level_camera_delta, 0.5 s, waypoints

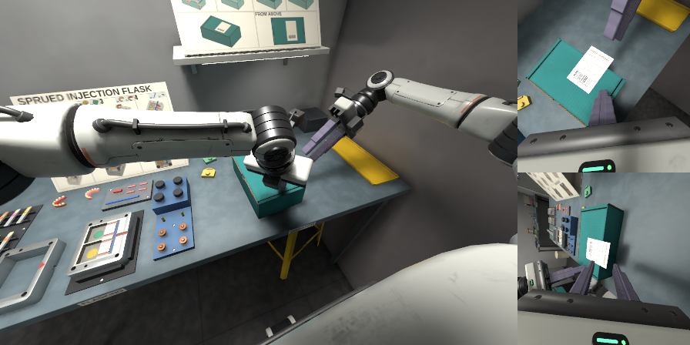R 161 333 430, -68 67 -30, 62 74 27, 44. L 65 359 323, 19 88 43, 92 0 -40, 0. Base. Head -22 44. Camera 1253, 0 69 72, 100 0 0

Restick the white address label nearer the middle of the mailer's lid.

R485501511498500505500 L499506500500500500501 B500500500
